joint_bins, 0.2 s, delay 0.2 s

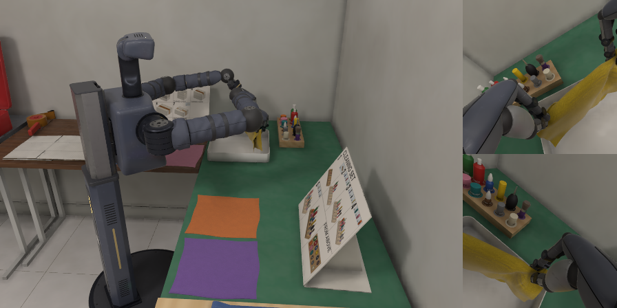R joints 93 11 -93 83 -126 84 -81, 631 19 146, 9 12 -99, 93 -37 4, 0, tips 14 37 126, 24 50 126, 7 54 127, -10 43 56, -22 42 51. L joints 84 41 -76 72 90 -59 1, 682 196 160, -4 -14 -99, -86 50 -4, 0, tips 13 -41 124, 22 -45 124, 6 -53 125, -10 -43 56, -22 -42 51. Torso joints 606. Base. Camera -289 -1351 842, 44 78 -45, 87 -49 -1

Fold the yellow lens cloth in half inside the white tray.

129 125 128 126 129 137 137 0 128 128 128 128 128 128 128 128 128 128 128 128 128 128 128 128 116 130 111 129 128 118 0 128 128 128 128 128 128 128 128 128 128 128 128 128 128 128 128 128 128 128
